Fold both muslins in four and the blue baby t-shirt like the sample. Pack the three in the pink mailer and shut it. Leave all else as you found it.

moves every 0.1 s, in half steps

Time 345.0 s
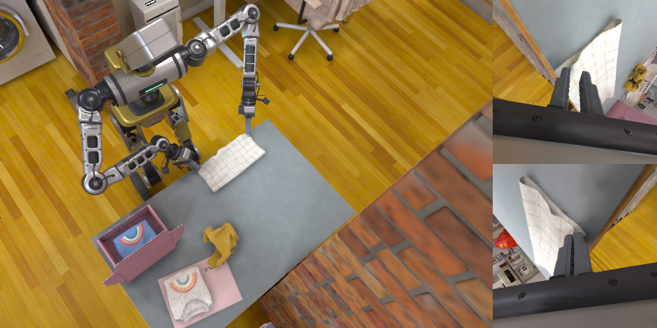C565 R480883419570570484432571515002e387839380 L532880465504570428504428430015e525803564

R500500500 L498474512504504497504
L498472500510512497500
L496466484516518496500
L492460473516520496500
L493458465516518496504
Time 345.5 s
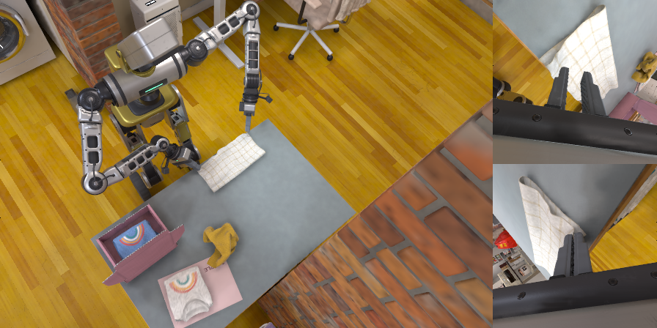C565 R480883419570570484432571515002e387839380 L531871462498577436492436423023e525800564

L490462459516518496500
L490468457516518496500
L488478457516518496500
L485486456515518494503
L483494454517520493500
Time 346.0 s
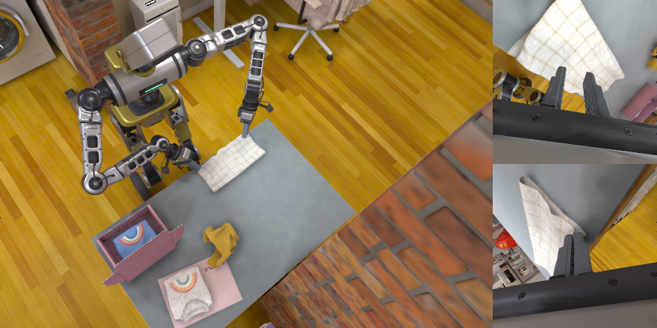C565 R480883419570570484432571515002e387839380 L527864450492586450475449418026e535807551

L480498450518520495500
L476500447518520495500
L473502441517520493503
L469502438517522493500
L466500436518522495500
